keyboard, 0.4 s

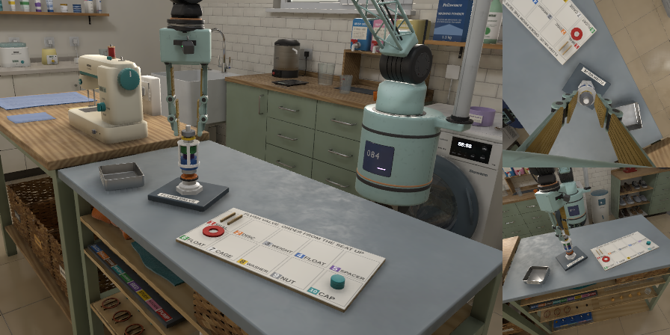R -156 276 1094, 0 100 0, -100 0 -5, 45. Camera 477, 1 33 94, 100 -3 0

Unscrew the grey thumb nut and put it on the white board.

> e35
